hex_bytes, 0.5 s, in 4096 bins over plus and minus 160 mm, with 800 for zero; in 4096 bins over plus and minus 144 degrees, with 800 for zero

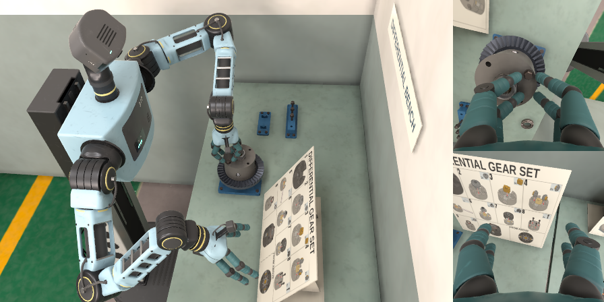R -35 963 506, 71 70 9, 12 0 -99, 112, tips 18 -66 131, 19 65 131, -19 65 132, -19 -66 131. L -87 1083 936, -1 100 0, -99 -1 -11, 20, tips 18 18 131, 19 -18 131, -19 -15 130, -19 16 131. Base. Camera 1223, -6 75 66, 100 8 0

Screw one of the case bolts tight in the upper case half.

8018018048008008000138008008008008008008008008008008008008628B47D080180151FD42800800800800800800800804800800800800800800800
